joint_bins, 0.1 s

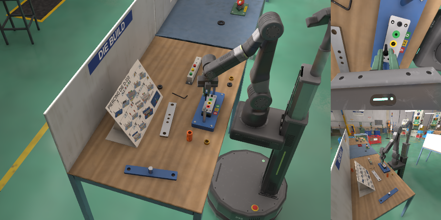R joints -18 10 118 -1 51 -90, 346 20 141, 1 -1 -100, -95 -31 0, 12. Torso joints 475. Base. Camera 82 1444 1493, 24 -65 -72, -95 -32 -2

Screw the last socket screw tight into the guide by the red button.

117 126 131 128 125 128 0 128 128 128 128
